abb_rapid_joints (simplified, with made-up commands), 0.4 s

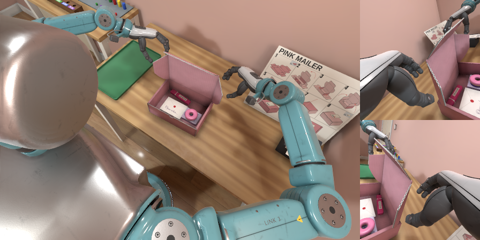R joints 80 50 -74 87 115 -43 -16, 567 -147 1008, -9 48 -87, 73 63 27, 56, tips 15 11 124, 21 82 126, 4 82 125. L joints 72 57 -67 101 98 -39 3, 541 158 1006, -2 -49 -87, -81 52 -27, 56, tips 15 -11 124, 21 -82 126, 4 -82 125. Torso joints 303. Base. Camera 112 -226 1553, 39 24 -89, 56 -83 2
T_ROB_R: MoveAbsJ [79.7,49.9,-74.4,86.9,114.9,-43.1,-15.9], v10, fine, tool0;
T_ROB_R: g_MoveTo 56.2;
T_ROB_R: Set_thumb [14.7,10.8,124.4];
T_ROB_R: Set_index [21.4,81.9,125.5];
T_ROB_R: Set_middle [3.8,82.0,125.3];
T_ROB_L: MoveAbsJ [71.8,56.7,-67.0,100.7,97.8,-38.8,3.3], v10, fine, tool0;
T_ROB_L: g_MoveTo 56.0;
T_ROB_L: Set_thumb [14.8,-11.4,124.3];
T_ROB_L: Set_index [21.0,-82.4,125.6];
T_ROB_L: Set_middle [4.2,-82.4,125.0];
Set_torso [303.1];
Set_base [0.0,0.0,0.0];

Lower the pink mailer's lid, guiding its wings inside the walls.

T_ROB_R: MoveAbsJ [82.3,48.0,-79.7,93.7,107.6,-36.7,-4.7], v150, fine, tool0;
T_ROB_R: g_MoveTo 56.0;
T_ROB_R: Set_thumb [14.8,10.8,123.9];
T_ROB_R: Set_index [21.4,82.0,125.5];
T_ROB_R: Set_middle [3.6,82.5,125.1];
T_ROB_L: MoveAbsJ [73.9,52.1,-70.2,104.1,86.5,-37.2,16.5], v150, fine, tool0;
T_ROB_L: g_MoveTo 56.5;
T_ROB_L: Set_thumb [15.2,-10.6,124.4];
T_ROB_L: Set_index [21.0,-82.2,125.6];
T_ROB_L: Set_middle [4.3,-82.3,125.0];
Set_base [-0.2,0.0,0.0];
